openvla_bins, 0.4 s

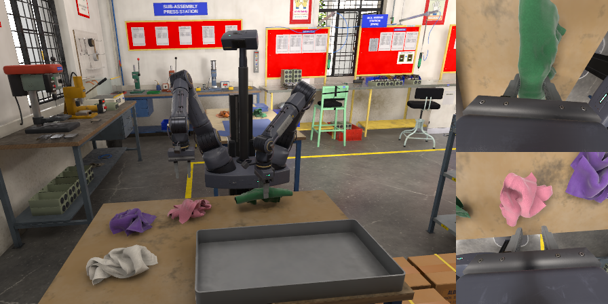R -196 101 1291, 3 95 31, -100 6 -8, 40. L 156 179 1293, 3 95 32, -25 -30 92, 46. Base. Camera 665, -3 -95 -32

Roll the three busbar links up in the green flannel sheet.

128 128 128 128 128 128 92 160 124 123 124 95 105 86 128 128 128
